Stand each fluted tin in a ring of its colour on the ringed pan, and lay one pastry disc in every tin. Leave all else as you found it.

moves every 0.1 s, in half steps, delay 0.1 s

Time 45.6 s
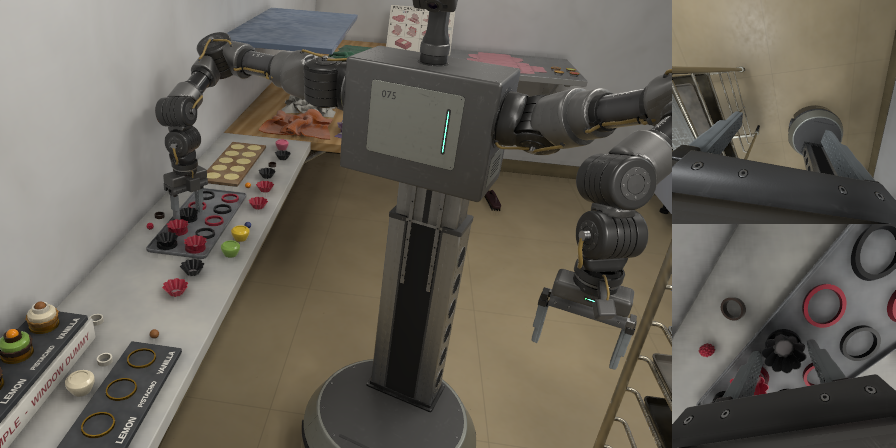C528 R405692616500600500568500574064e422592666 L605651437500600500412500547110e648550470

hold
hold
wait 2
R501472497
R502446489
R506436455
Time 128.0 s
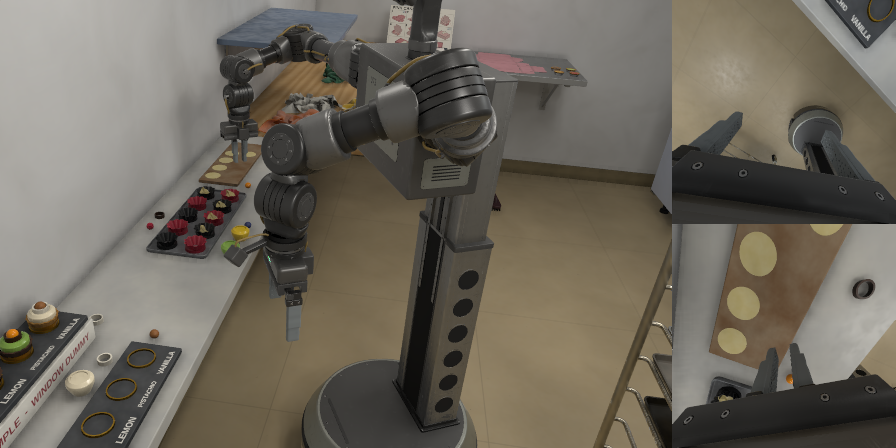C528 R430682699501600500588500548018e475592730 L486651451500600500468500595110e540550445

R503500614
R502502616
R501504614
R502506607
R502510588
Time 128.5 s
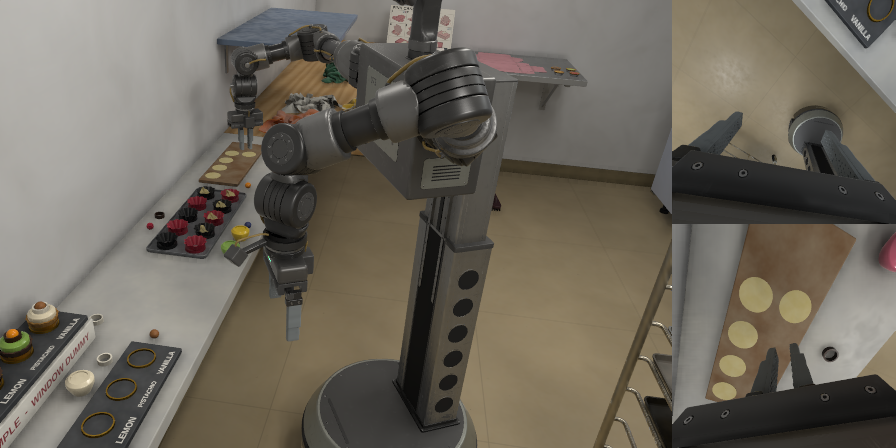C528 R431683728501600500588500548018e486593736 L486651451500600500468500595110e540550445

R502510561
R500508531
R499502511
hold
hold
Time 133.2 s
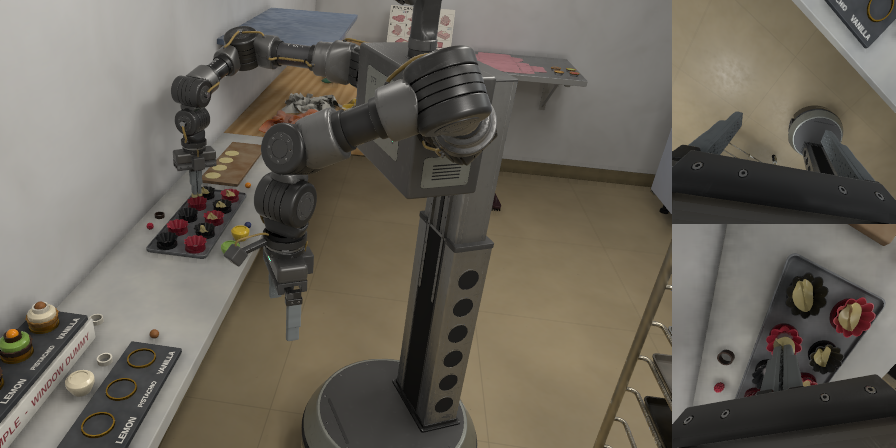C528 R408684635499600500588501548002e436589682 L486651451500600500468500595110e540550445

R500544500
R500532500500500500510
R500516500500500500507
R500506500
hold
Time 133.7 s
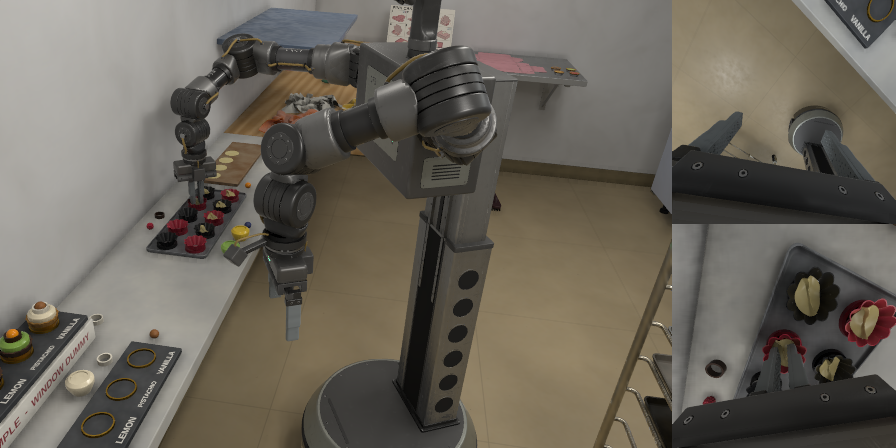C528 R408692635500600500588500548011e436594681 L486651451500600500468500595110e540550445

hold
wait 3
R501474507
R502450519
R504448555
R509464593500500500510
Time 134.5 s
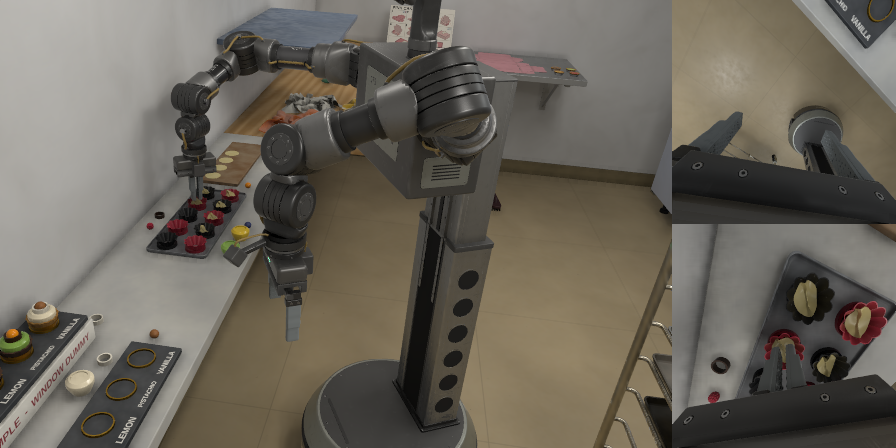C528 R408687636500600500588500548008e437592683 L486651451500600500468500595110e540550445

R511482616
R511494621e550488586
R510500622
R509500620
R511498621
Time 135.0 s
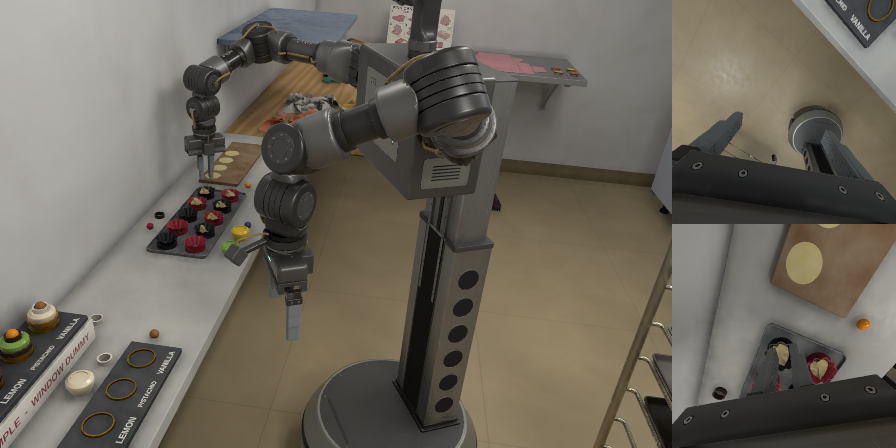C528 R410683663499600500588501548018e448588704 L486651451500600500468500595110e540550445

R511500621
R510500622
R509500620
R508500622e548496543
R508500622
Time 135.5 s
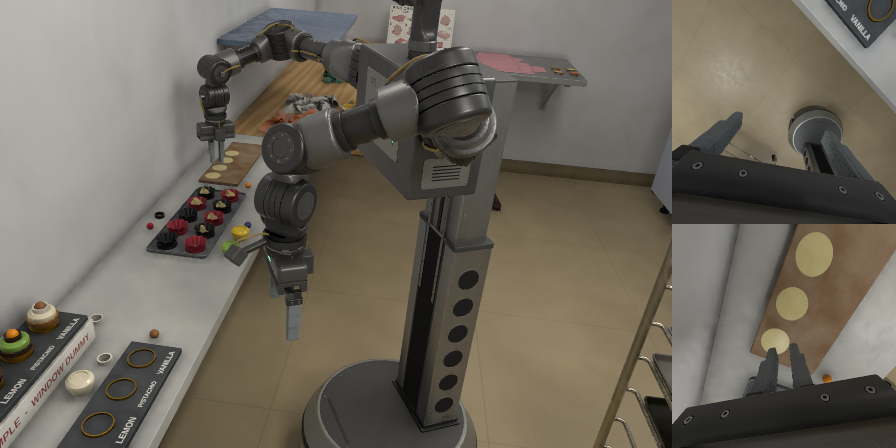C528 R412682694500600500588500548018e462589720 L486650451500600500468500595110e540550445

R509500620
R511502621
R510504618
R509506611
R508510590
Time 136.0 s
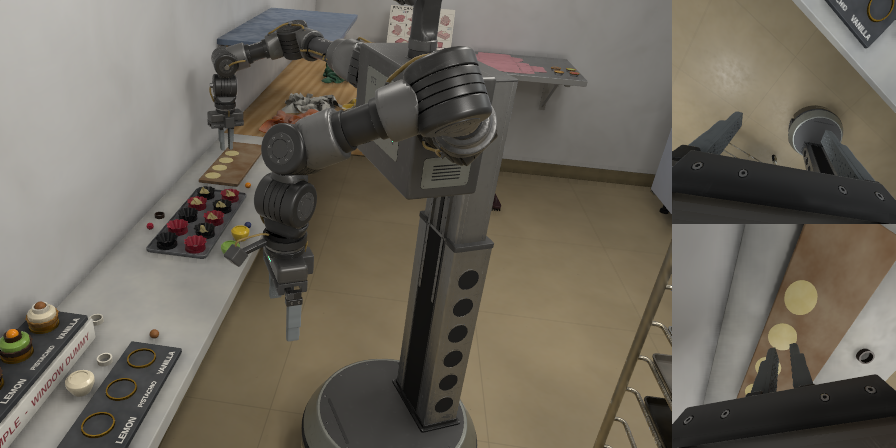C528 R415683724500600499588500548018e471590727 L486651451500600500468500595110e540550445

R505510564
R503506535
hold
R500500500
hold
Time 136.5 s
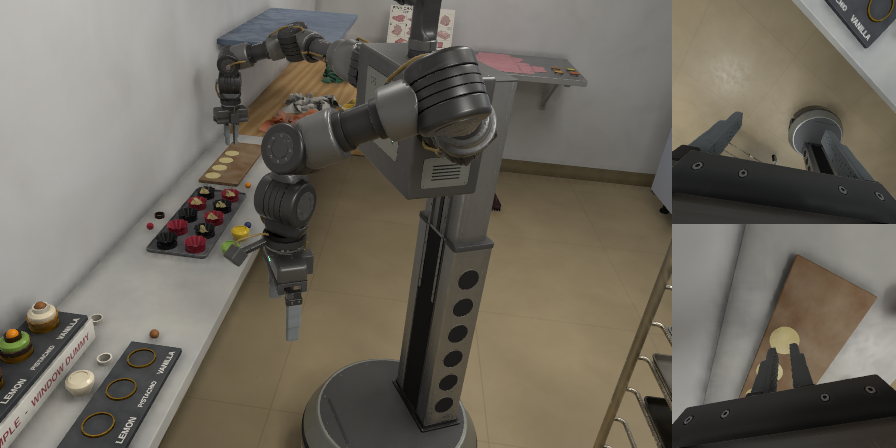C528 R416685739500600500588500548018e472591728 L486651451500600500468500595110e540550445

hold
R500520500
R501536498
R503540499
R500530500
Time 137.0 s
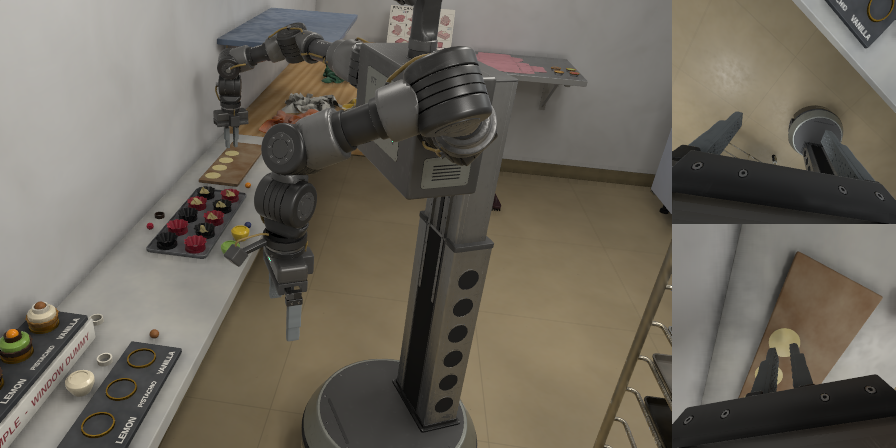C528 R416688738500600500588500548018e471593727 L486651451500600500468500595110e540550445

R500520500
R500512500500500500483
R500506500
R500504500
hold
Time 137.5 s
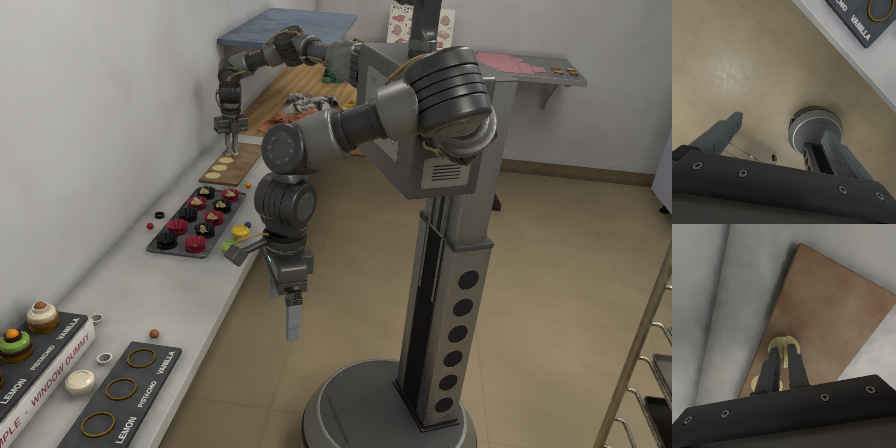C528 R416693738500600500588500548005e469595726 L486651451500600500468500595110e540550445

hold
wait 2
R501480498500500500507
R499456488
R496444458
R494448424
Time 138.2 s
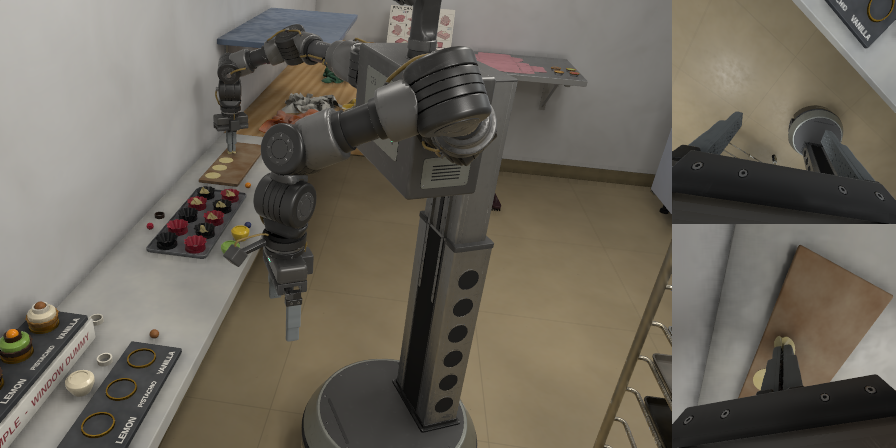C528 R416689738500600500588500548002e471593727 L486651451500600500468500595110e540550445

R491464398
R489484388
R488498386
R490502387
R490500387
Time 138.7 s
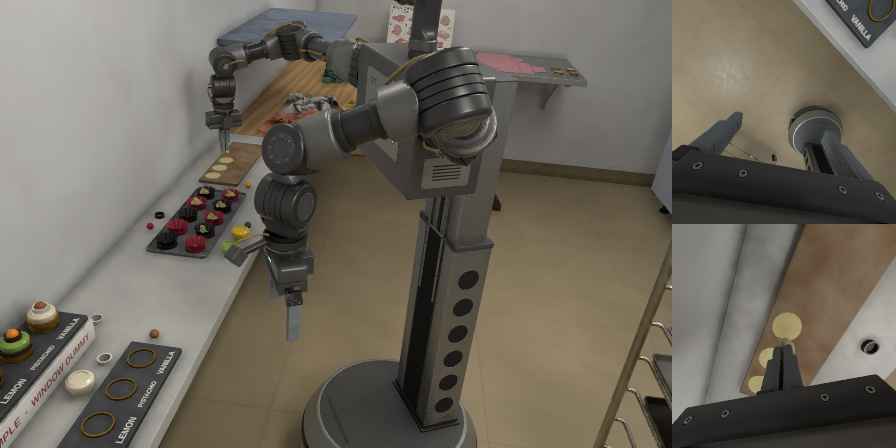C528 R414682714500600501588500548002e469590726 L486651451500600500468500595110e540550445

R491498385
R490498387e452494457 Le500502500
R488500386e448492451
R488500387
R490500387
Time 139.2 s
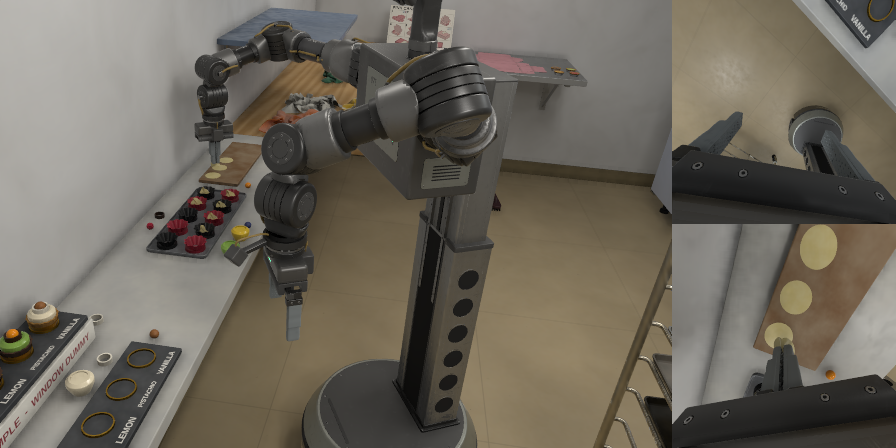C528 R411682685500600500588500548002e458590716 L486651451500600500468500595110e540550445

R490500387
R489500388
R489500388
R490500387e452498419
R490500387e453492413
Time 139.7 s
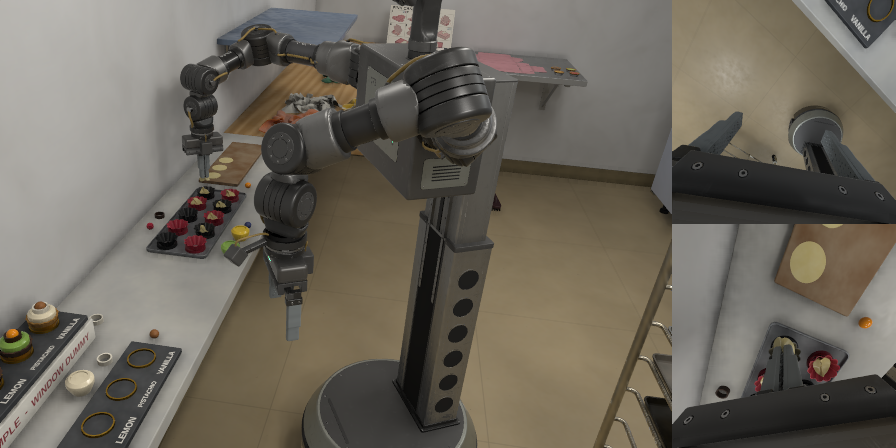C528 R408682657500600500588500548002e445590699 L486651451500600500468500595110e540550445

R488498386e456484406
R490500387e462488404
R490500387e467496402
R488498386
R489500388
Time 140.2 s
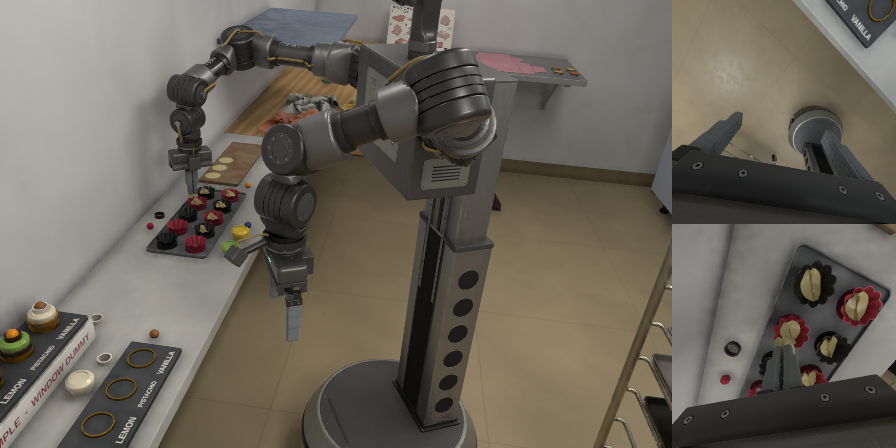C528 R406682628500600500588500548002e434588675 L486651451500600500468500595110e540550445

R490504391
R491506398
R493508417
R495510440
R497506470
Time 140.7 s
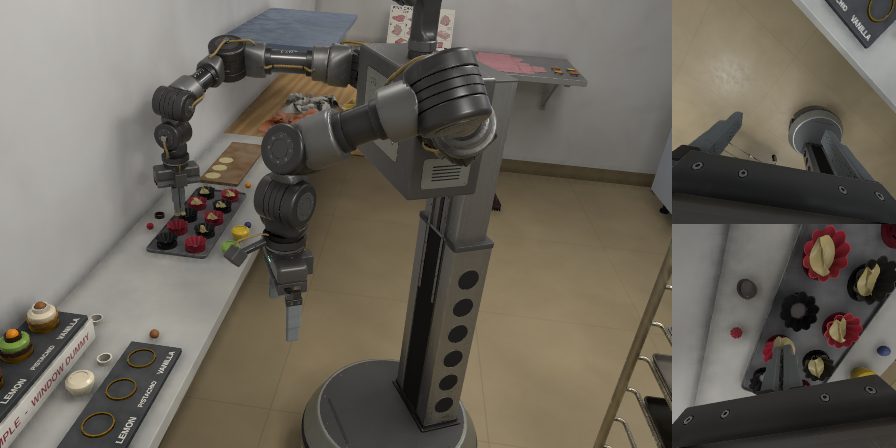C528 R403683601500600500588500548002e430591651 L486651451500600500468500595110e540550445

hold
hold
hold
R500500500
R500512500500500500490
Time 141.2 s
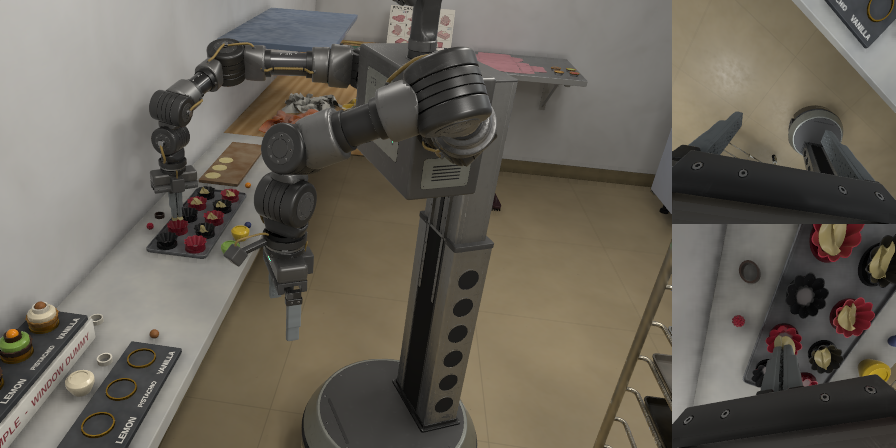C528 R403684598500600500588500548002e430592647 L486650451500600500468500595110e540550445

R500534500
R500544500
R500538500
R500522500500500500510
R500510500500500500507
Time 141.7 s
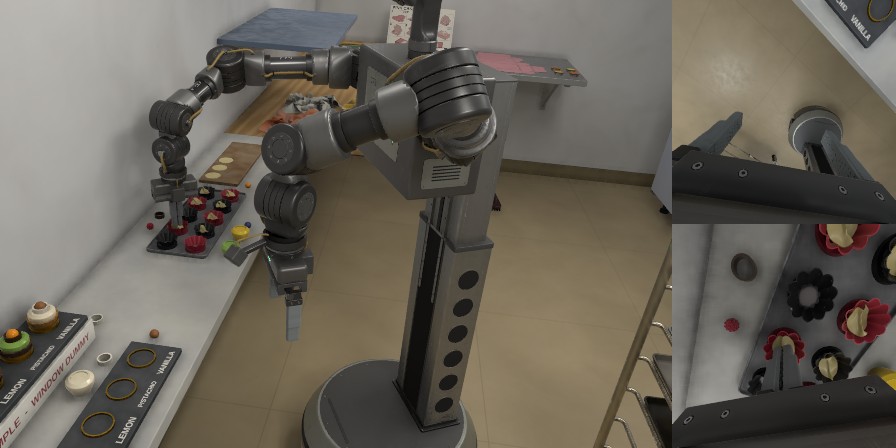C528 R403691597500600500588500548002e431596645 L486651451500600500468500595110e540550445

hold
R500500500
hold
hold
hold
hold
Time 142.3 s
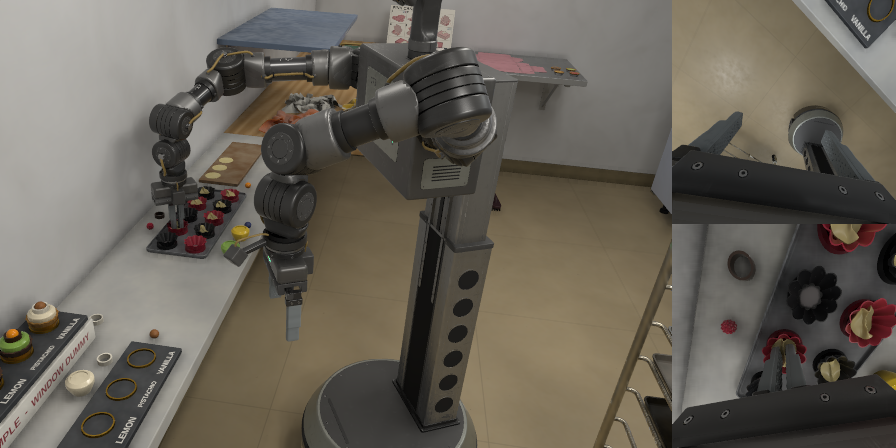C528 R403692597500600500588500548008e431597645 L486651451500600500468500595110e540550445

R502474505
R502450519e495460524
R504446553
R509464588500500500510
R510482613
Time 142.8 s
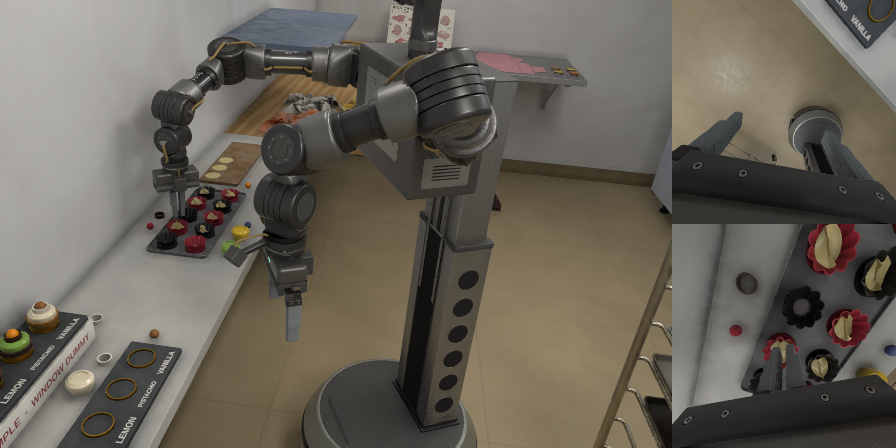C528 R403684604500600500588500548008e430591650 L486651451500600500468500595110e540550445

R512492619
R512498619
R511500616
R511500616e532490600
R511500616e536488591
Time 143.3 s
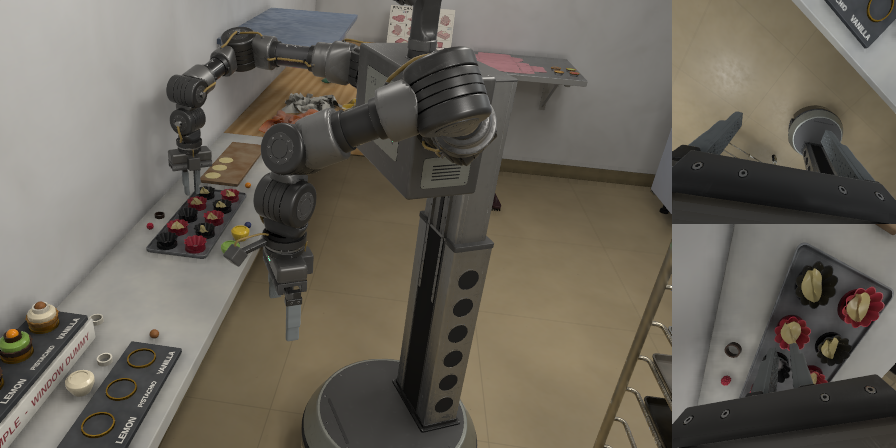C528 R406683634499600500588501548018e435589678 L486651451500600500468500595110e540550445

R512500619
R511500621
R510500618
R511500616
R510500618
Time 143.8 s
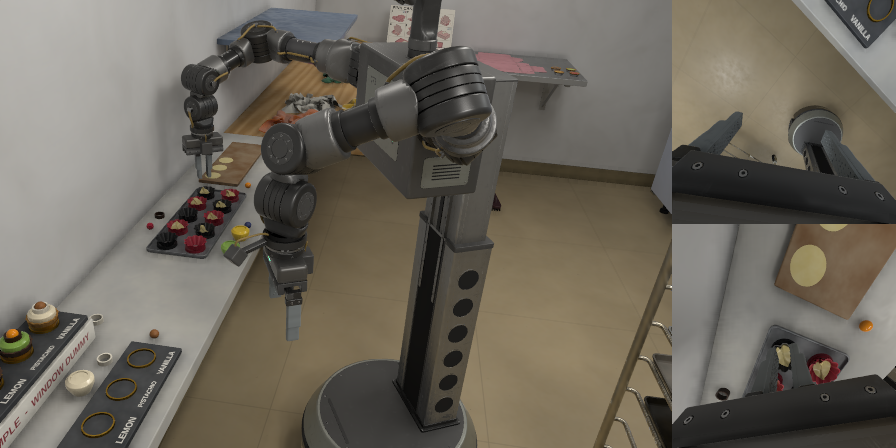C528 R408682664500600500588500548018e446588701 L486651451500600500468500595110e540550445

R511500616
R512500619
R512500619
R510500618
R509500615e544496537
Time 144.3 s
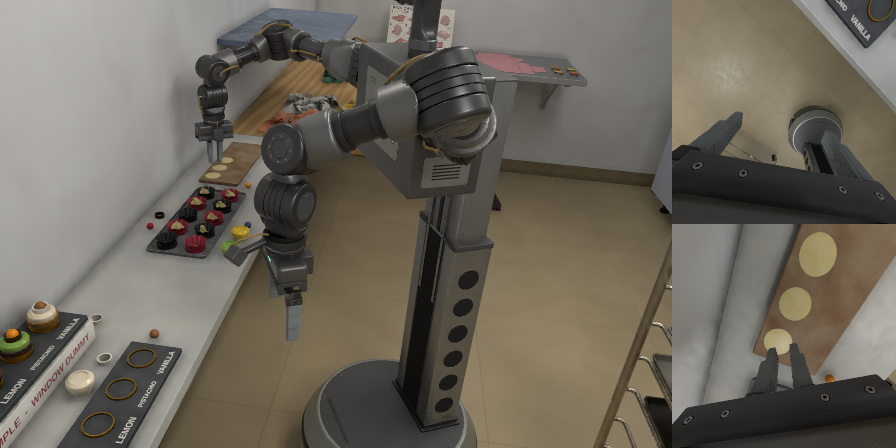C528 R411683693500600500588500548018e459589718 L486651451500600500468500595110e540550445

R510504613
R509506606
R509510588
R505510563
R501508534
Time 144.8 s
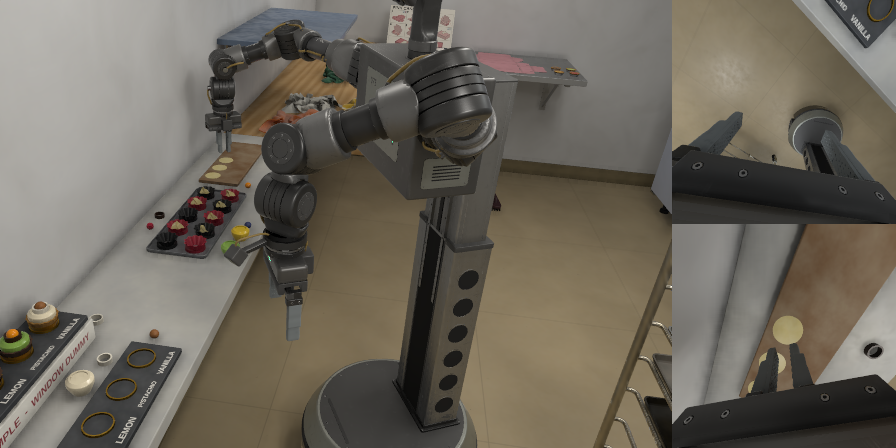C528 R414684719500600499588500548018e469590725 L486650451500600500468500595110e540550445

hold
R500500500
hold
hold
R502518501
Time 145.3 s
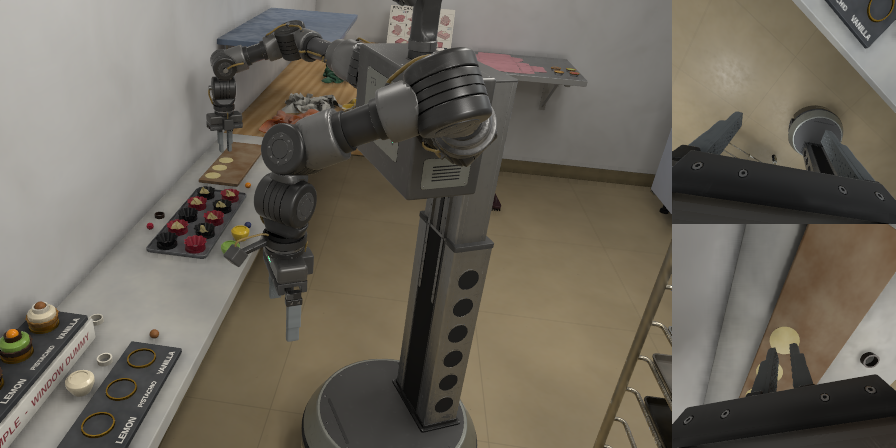C528 R414685722500600500588500548018e469590726 L486651451500600500468500595110e540550445

R501536498
R501540498
R501530498
R500520500
R500512500500500500483
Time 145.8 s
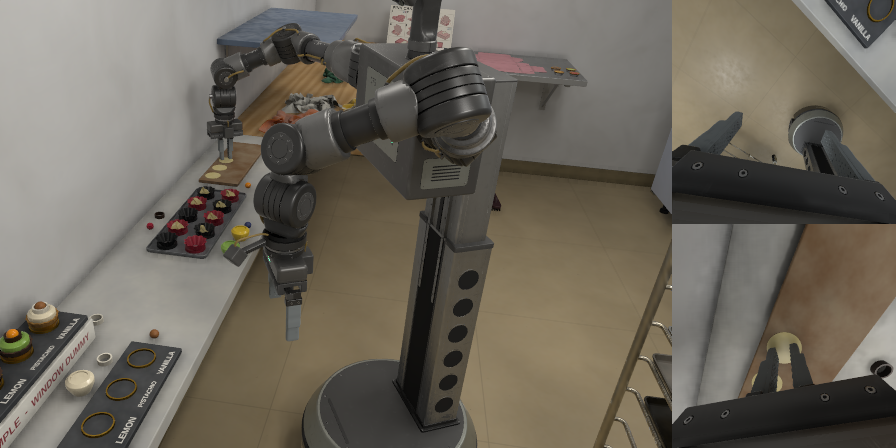C528 R414692722500600500588500548018e468593725 L486651451500600500468500595110e540550445

R500506500
R502504501
hold
hold
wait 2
R501480498500500500507
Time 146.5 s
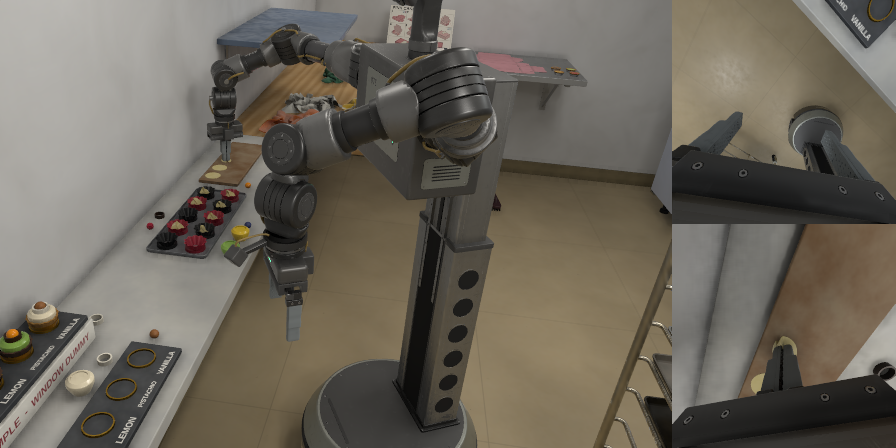C528 R414693722500600500588500548002e467593724 L486651451500600500468500595110e540550445

R501456489
R496442458
R494446424
R493466399
R491484389e466486470
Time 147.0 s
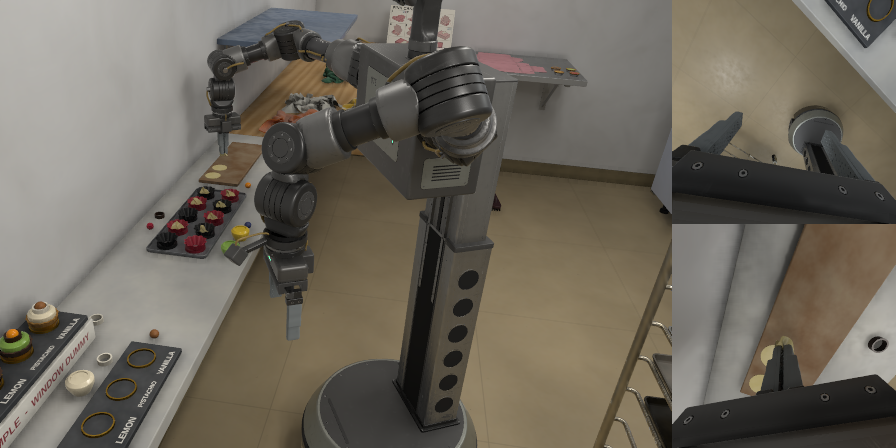C528 R413683712499600500588500548002e468590725 L486650451500600500468500595110e540550445

R490498387e455486460
R490500387
R491500389
R493500390
R492498387
